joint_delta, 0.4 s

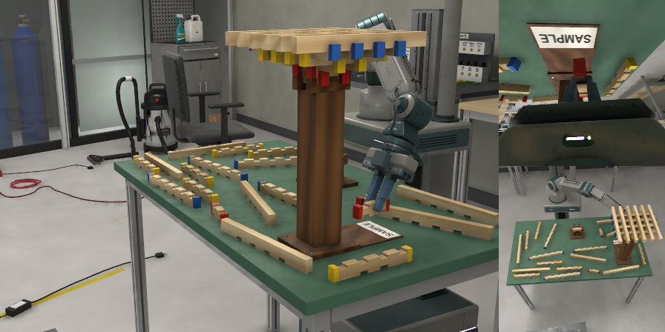R joints -45 65 25 62 -63 48 -96, 534 578 859, 50 9 -86, -16 99 1, 17. Torso joints 529. Base. Camera 1345 1601 1293, -43 -87 -26, -89 45 -1

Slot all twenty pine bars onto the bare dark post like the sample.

R492408449655525536711483
